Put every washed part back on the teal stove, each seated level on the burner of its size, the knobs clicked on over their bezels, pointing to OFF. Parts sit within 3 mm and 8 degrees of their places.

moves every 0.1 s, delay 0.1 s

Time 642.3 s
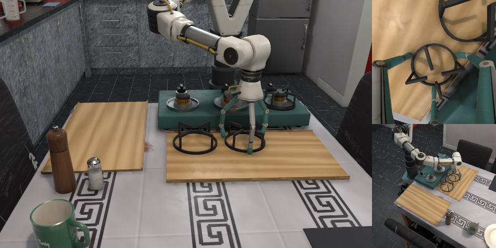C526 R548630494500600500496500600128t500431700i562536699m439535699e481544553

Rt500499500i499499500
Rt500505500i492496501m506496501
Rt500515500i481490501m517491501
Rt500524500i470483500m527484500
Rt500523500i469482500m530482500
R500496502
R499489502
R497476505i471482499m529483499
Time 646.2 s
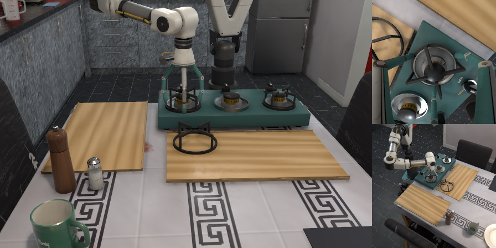C526 R498617538500600500495500600123t500433699i560534699m441534699e425531587

hold
R501501501t500511501i486491501m514491501
Rt500501500i500501500m500501500
Rt500499500i501501500m499501500
R500498501t500499500i501501500m498501500
R500489500t500498500i501500500
R501477496t500497500i502501500m498501500
R505463484t500491500i506504500m493504500
R508455470500501500500t500487500i511506500m489506500
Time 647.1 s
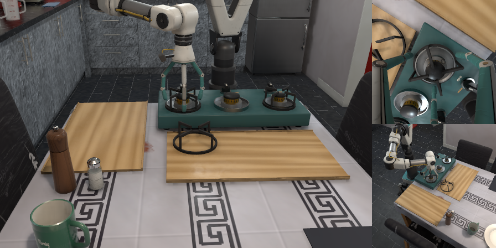C526 R498613537500600500495500600131t500429699i563536699m439536699e425531587

R512458451i508505500e523492471
R515468437500502500500e533497463
R516484427e541500458
R517501425499502500500m499500500
R515519432
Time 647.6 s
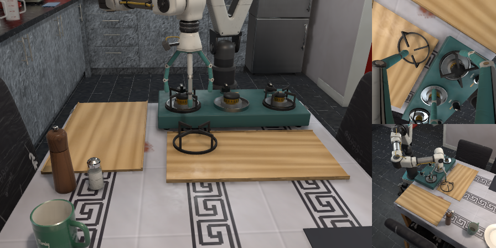C526 R503600513501600501497499600154t500417699i572542699m428542699e436529575

R513532443
R508537462498501501500
R505534480
R501522493
hold
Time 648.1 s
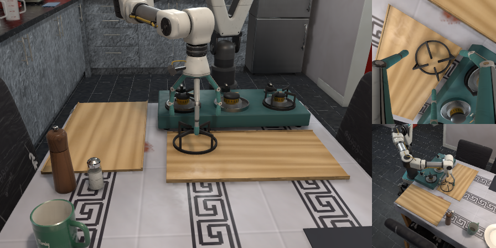C526 R508613493500600501499499600154t500417699i572542699m428542699e452534563

hold
R501500501
R501499501
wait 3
R501498502
hold
hold
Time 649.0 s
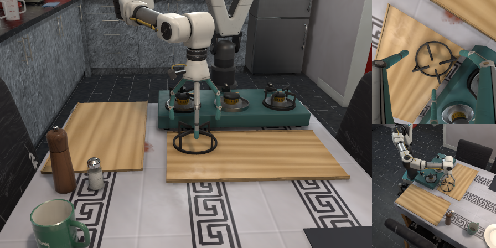C526 R508614493500600500499500600154t500417699i572542699m428542699e452535563

R501498501
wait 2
R501507501
R501516501
R501525502
R500528502
R500528502
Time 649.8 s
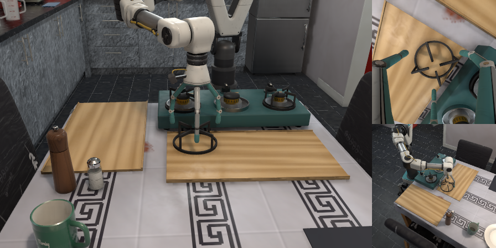C526 R508619492500600500499500600154t500417699i572542699m428542699e453537563

R500525501
R500520501
R500513501
R501507501
R501502502
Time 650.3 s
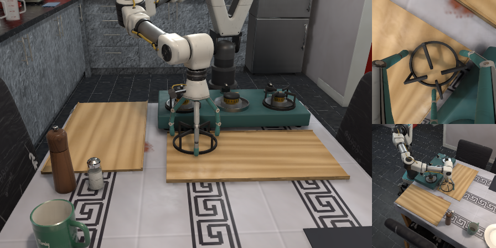C526 R508630492500600500499500600154t500417699i572542699m428542699e454541563

hold
hold
Rt500506500i495497500m505498500
hold
Rt500506500i495497500m505497500
Rt500506500i494497500m505497500
